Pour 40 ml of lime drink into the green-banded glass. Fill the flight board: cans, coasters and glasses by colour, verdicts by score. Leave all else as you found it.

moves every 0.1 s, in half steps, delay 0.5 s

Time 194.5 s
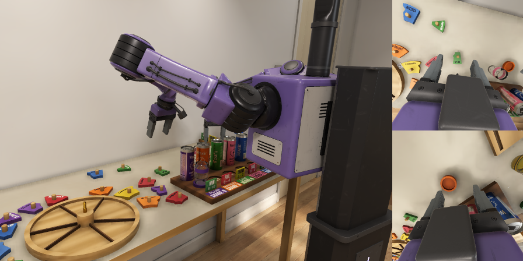C514 R523600568498600507596500526072e599516539 L463579518475593527572499570068e462504424

hold
hold
hold
R502500501e505504503
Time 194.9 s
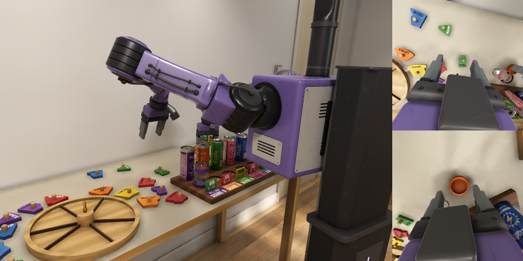C514 R517610566497600508594500535072e592525535 L458579516474593527572499570068e461505421

R502500501e507506504 L502498501
R502500501
hold
hold
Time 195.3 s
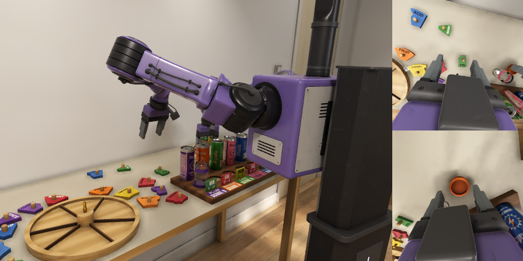C514 R517610566497600508594500535072e592525535 L458579516474593527572500570068e461505421

hold
R504518501
R506538502
R506548502
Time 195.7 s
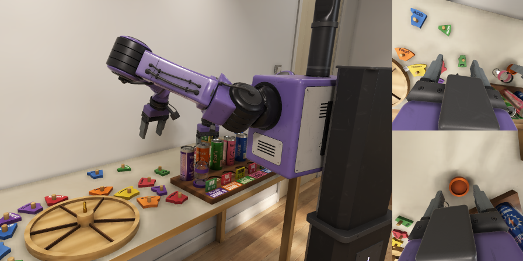C514 R517610566497600508594500535072e593526536 L458579516474593527572500570068e461505421

R503542499
R500524500
hold
hold
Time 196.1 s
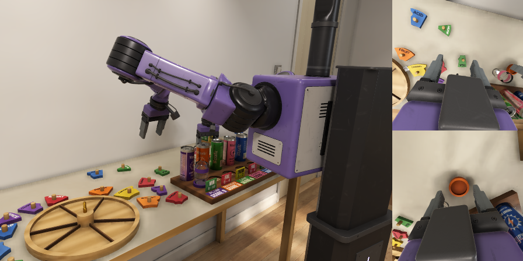C514 R517611567497600508594500535072e593526536 L458579516474593527572500570068e461505421

R502500501
hold
hold
R500500500500500500494
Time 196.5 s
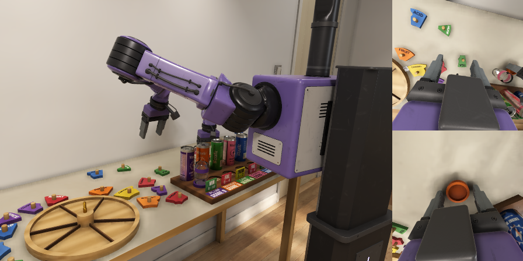C514 R518618567497600508594500535072e592530535 L458579516474593527572500570068e461505421

hold
hold
R500500500500500500494
hold
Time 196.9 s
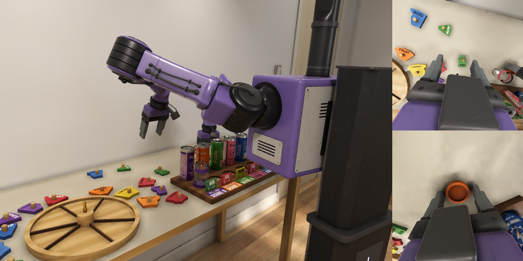C514 R518618567497600508594500535072e592530535 L458579516474593527572500570068e461505421

R500500500500500500494
hold
R500500500500500500494
hold
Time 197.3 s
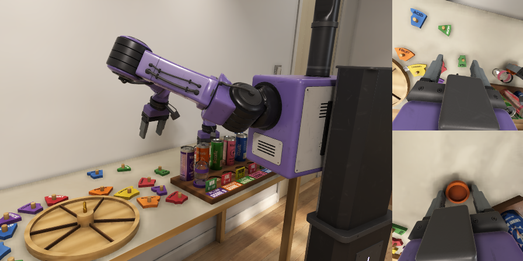C514 R518618567497600508594500535066e592530535 L458579516474593527572500570068e461505421

R500500500500500500494
R500488500
R500470500
R500440500
